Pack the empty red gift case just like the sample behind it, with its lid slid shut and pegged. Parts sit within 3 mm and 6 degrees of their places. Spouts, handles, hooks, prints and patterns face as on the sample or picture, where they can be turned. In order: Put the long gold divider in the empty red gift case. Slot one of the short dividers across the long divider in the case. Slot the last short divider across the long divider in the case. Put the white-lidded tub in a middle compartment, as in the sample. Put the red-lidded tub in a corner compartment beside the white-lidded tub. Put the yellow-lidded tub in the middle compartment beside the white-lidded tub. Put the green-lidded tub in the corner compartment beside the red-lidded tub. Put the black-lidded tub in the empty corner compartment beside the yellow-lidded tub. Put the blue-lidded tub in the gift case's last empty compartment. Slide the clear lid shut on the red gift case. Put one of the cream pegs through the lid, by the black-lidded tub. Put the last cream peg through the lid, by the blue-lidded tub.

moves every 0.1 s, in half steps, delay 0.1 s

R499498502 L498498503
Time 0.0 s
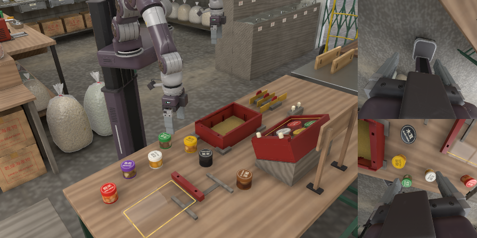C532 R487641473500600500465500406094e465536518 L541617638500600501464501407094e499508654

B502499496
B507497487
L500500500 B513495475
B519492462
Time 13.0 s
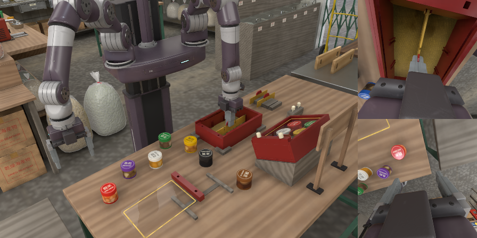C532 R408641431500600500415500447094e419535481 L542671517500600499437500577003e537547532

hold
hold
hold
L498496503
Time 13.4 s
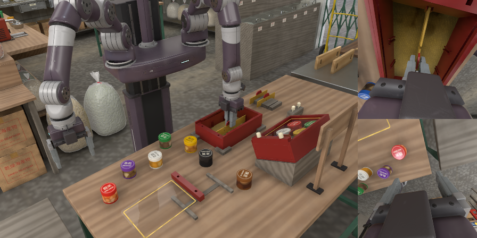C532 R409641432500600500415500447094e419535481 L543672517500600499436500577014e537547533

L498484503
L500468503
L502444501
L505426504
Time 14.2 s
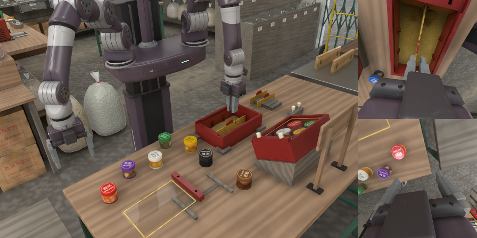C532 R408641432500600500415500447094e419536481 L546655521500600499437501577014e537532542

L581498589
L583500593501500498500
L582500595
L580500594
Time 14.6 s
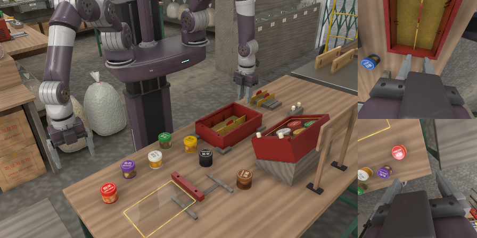C532 R409641432500600500415500447094e419536481 L563654539499600499437500577032e550530553

L580500594
L583500593
L583500593
L578502590
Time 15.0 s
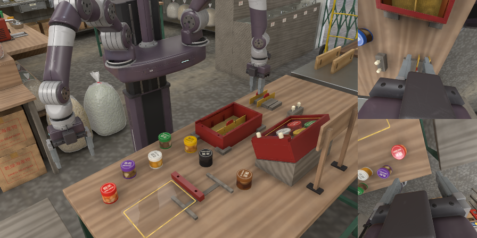C532 R409641432500600500415500447094e419536481 L580654558499600499437500577032e563530568

L564514575
L547526554
L525530531
L508526513
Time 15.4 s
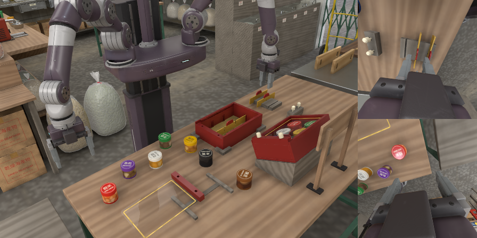C532 R409641432500600500415500448094e419536481 L594656574499600499437500577032e571534580

L501518506
L500510503
hold
hold
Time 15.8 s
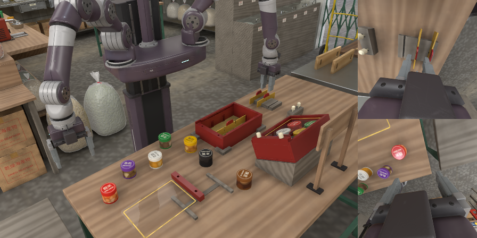C532 R409641432500600500415500447094e419536481 L595661575500600500437500577032e574538580

hold
hold
hold
L498498499
hold
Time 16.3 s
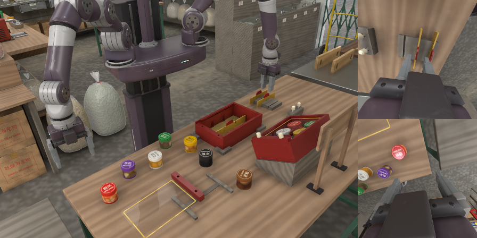C532 R409641432500600500415500447094e419536481 L595661575500600500437500577032e574538580

hold
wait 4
L499510502
L499522502
L499530502
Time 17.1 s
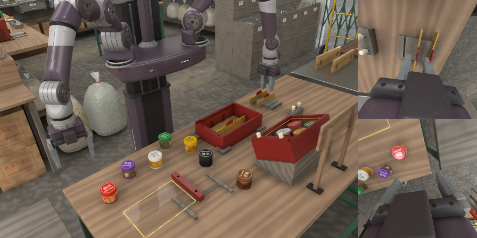C532 R409641432500600500415500447094e419536481 L595662575500600500437500577032e574539580

L499532502499500502500
L499530502
L499522502
L499510502
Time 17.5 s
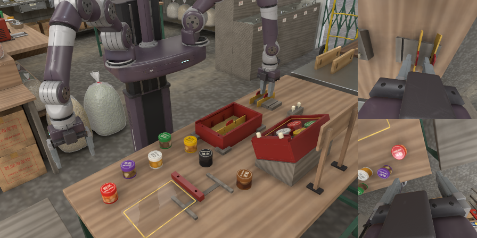C532 R409641432500600500415500447094e419536481 L595669575499600499437500577032e577545579

hold
hold
L499498502500500500468
hold
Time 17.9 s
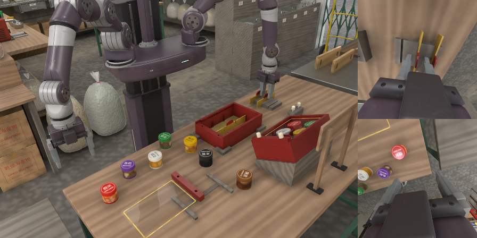C532 R409641432500600500415500447094e419536481 L595670575499600499437500577032e577546579

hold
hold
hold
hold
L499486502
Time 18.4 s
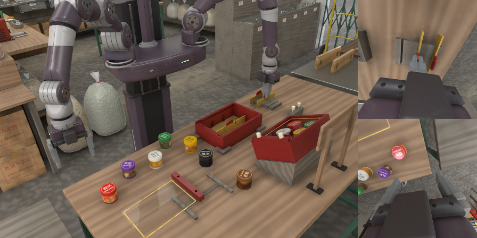C532 R409641432500600500415500447094e419536481 L595670575499600499437500577003e577546579

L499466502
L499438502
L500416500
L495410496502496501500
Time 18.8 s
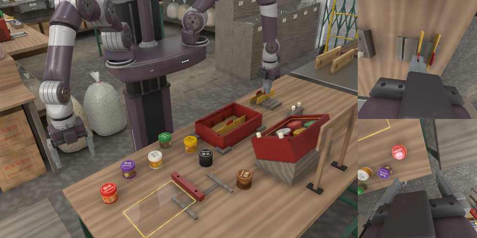C532 R409641432500600500415500447094e419536481 L595663575499600499437500577004e574540580

L487418488502490501500
L466446465502476501500
L445474443500460503500
L431490425500446503500
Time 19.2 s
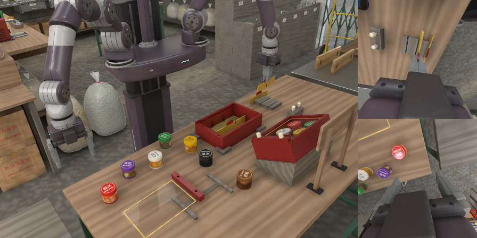C532 R409641432500600500415500448094e419536481 L591647571499600501430499571003e565527579

L421496415503440502500
L415498413503438502500
L412500413502436501500
L412500413502436501500
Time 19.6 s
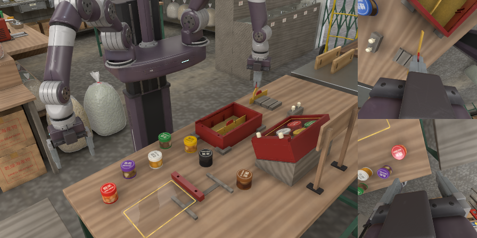C532 R409641431500600500415500447094e419536481 L575646553499600503407498536003e555524566

L414500415502436501500
L415500413502436501500
L415500413503436502500
L415500413503436502500
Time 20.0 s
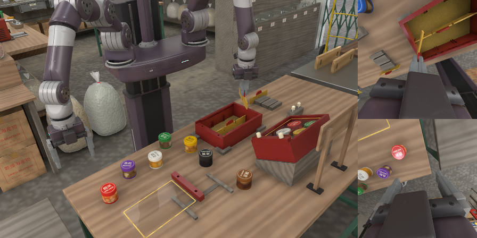C532 R409641432500600500415500447094e419536481 L557646535498600505401499489003e543525552

L417500414502438501500
L427500427502446501500
L443502443502458501500
L465508467500474500500
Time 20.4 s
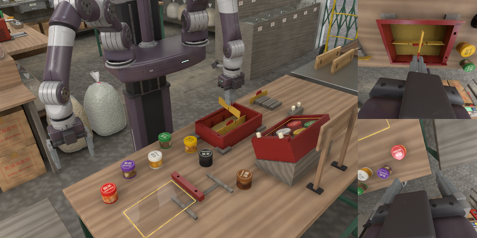C532 R409641431500600500415500447094e419536481 L540646517496600507415500447003e531527542

L485514487500488500500
L495514496
L498508499499498502500
hold
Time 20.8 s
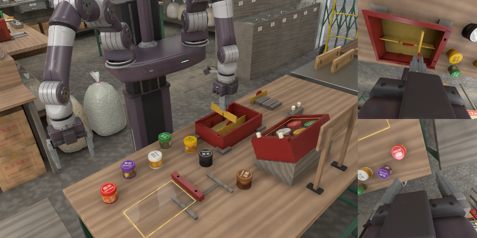C532 R409641432500600500415500447094e419536481 L535648512496600507422501437003e529530538

hold
hold
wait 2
L502498504
hold
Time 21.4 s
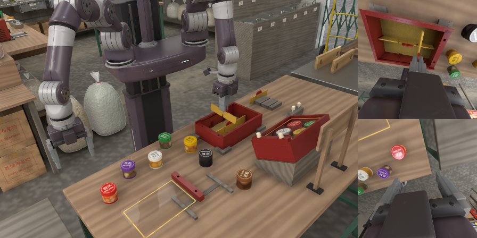C532 R409641432500600500415500447094e419536481 L535649511495600506423500437003e529530538

hold
hold
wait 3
L503508502
L505518504
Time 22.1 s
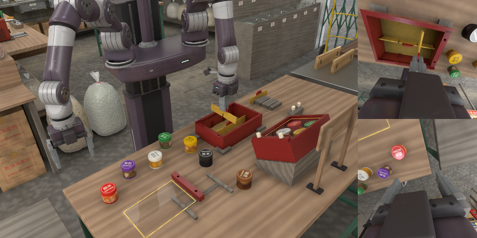C532 R409641432500600500415500447094e419536481 L535649511495600506423500437003e529530538

L505518504
L503514502
L503508500
L504504498498500499500
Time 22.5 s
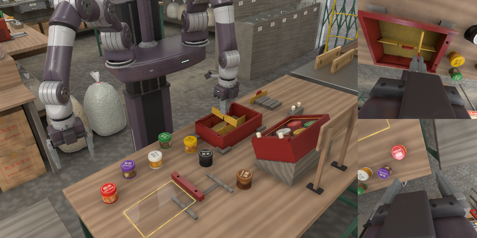C532 R409641431500600500415500447094e419536481 L536653511495600507423500437003e530533536

L503506500497500498500
L500510503495500496500
L502514504492500494500
L501518506492500494500
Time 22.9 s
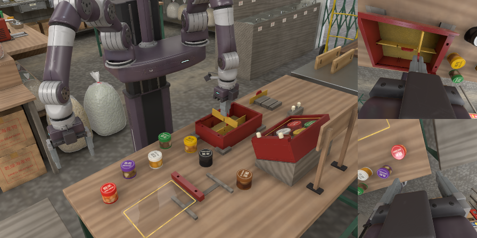C532 R409641432500600500415500447094e419536481 L536655511497600504423500437003e530535536

L499522504494500495500
L500524503
L500522503498500499500
L500518503
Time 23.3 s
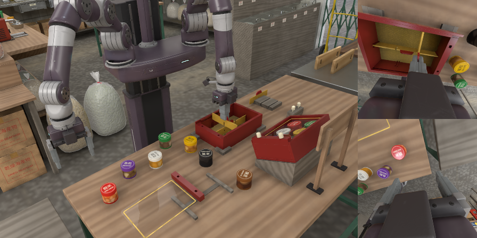C532 R409641431500600500415500447094e419536481 L536660511500600500423500437003e529537534

L500520503
L502522504
L502522504
L502522504
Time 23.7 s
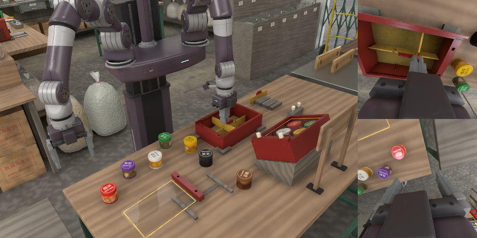C532 R408641432500600500415500448094e419536481 L536664511500600499423500437003e530541532

hold
L504506505
hold
hold
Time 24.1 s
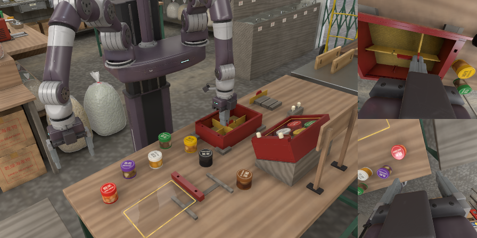C532 R408641432500600500415500447094e419536481 L536667511500600499423500437003e530543531

L502508504
L501516506
L501518506501500498500
L501516506
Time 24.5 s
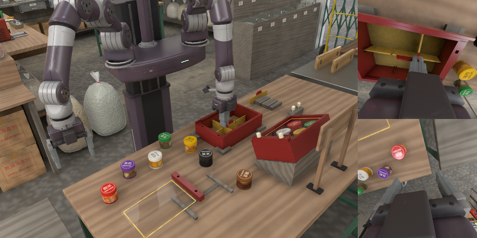C532 R409641432500600500415500447094e419536481 L536668511500600499423500437003e530545531

hold
hold
R515500511500510500480 L502504507500500500510
R531506522500522500500 L502502507500500500506
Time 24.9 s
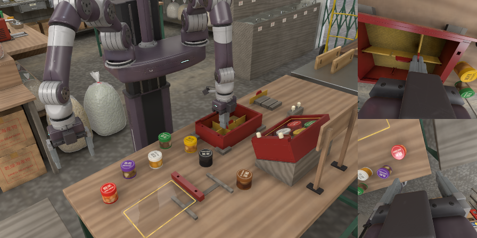C532 R409641432500600500414500448094e419536481 L536670511501600500423500437003e530546530

R558514540500540500500 L502488507
R583518556500556500500 L504472505
R598522567500568500500 L504446505
R604524571500574500500 L504428508500502500500
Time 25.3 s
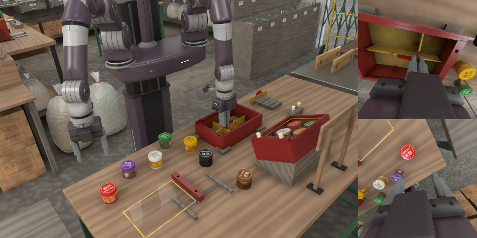C532 R423645440500600500402500480074e425533483 L536666511501600500423500437008e530544531

R606526572500576500500 L512436521500512500500
R606528572500576500500 L526454539500524500500
R607530571501576498500 L547474564500538500500
R605528570500576497500 L562490585501552498524
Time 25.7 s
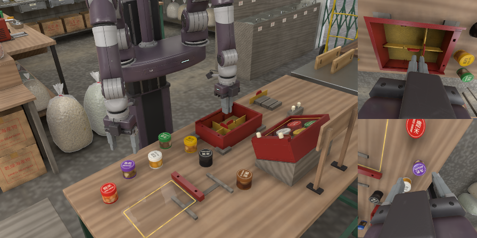C532 R446651455499600500407499536074e440532486 L540654517501600499415500447008e531532539

R594524564498568499500 L569498595503558500500
R580522554500556500500e536506512 L571500599503560500500e570490544
R550524534501536498500 L570500601501562498500
R523524517501516498500 L568498600501562498500
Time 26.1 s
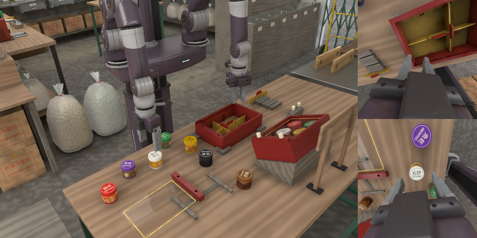C532 R464657467499600500433499574074e454534490 L555654537500600499401500488032e544529548

R506518505e511516488 L568498600503560500500e562498571
R500508503e504508491 L571496596502560501500e553500583
R500502503498500499500e501504496 L573494596500562500500e545500588
Re501502498 L571496599500562500500e542502588
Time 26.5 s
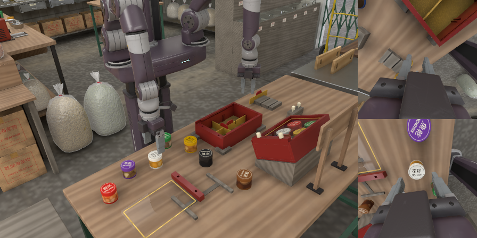C532 R466660468500600500436499577074e457537488 L570654558500600500405500532032e558529563

L568500600500560500500
L566502593501558498500
L552514575501546498500
R497500500 L536526556501532498500
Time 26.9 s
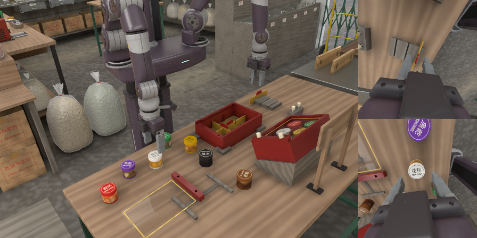C532 R466660469500600500436500577074e457537488 L584654578499600499428500569032e567530581

L519528531501518498500
L505524514
L498516503
L499508502501500498500
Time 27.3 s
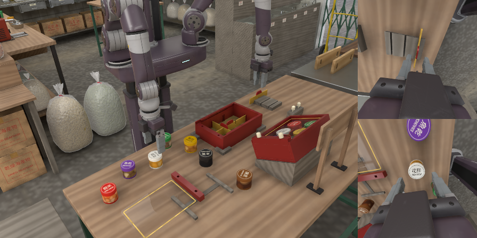C532 R466660469500600500436500577074e457537488 L588660584499600499436500577032e572535586

L499504502
hold
hold
hold
